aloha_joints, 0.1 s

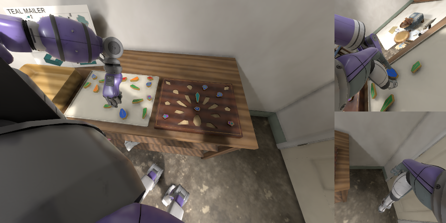R joints 123 93 -70 130 -100 85 -134, 401 -359 342, 1 0 -100, 99 -17 1, 96, tips 15 -12 123, 21 106 124, 4 106 125, -13 107 122. L joints 101 91 -105 109 107 -89 -139, 230 408 72, 0 -1 -100, 89 46 0, 26, tips 15 -19 125, 15 -75 126, 6 -44 74, -10 -40 66. Torso joints 434. Base. Head 37 62. Camera 136 39 517, 38 29 -88, 61 -79 0
[1.768, 1.596, -1.832, 1.907, 1.863, -1.555, -2.432, 0.27, 0.015, -0.019, 0.125, 0.015, -0.075, 0.126, 0.006, -0.044, 0.074, -0.010, -0.040, 0.066, 2.139, 1.631, -1.229, 2.269, -1.746, 1.475, -2.341, 1.00, 0.015, -0.012, 0.123, 0.021, 0.106, 0.124, 0.004, 0.106, 0.125, -0.013, 0.107, 0.122, 0.434, 0.000, 0.000, 0.000, 0.652, 1.078]

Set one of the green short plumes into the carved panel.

[1.727, 1.679, -1.844, 1.826, 1.874, -1.528, -2.519, 0.27, 0.015, -0.018, 0.125, 0.015, -0.075, 0.126, 0.007, -0.044, 0.074, -0.010, -0.040, 0.065, 2.138, 1.629, -1.229, 2.268, -1.748, 1.476, -2.341, 1.00, 0.015, -0.012, 0.123, 0.021, 0.106, 0.124, 0.004, 0.106, 0.125, -0.013, 0.107, 0.122, 0.434, 0.000, 0.000, 0.000, 0.650, 1.077]
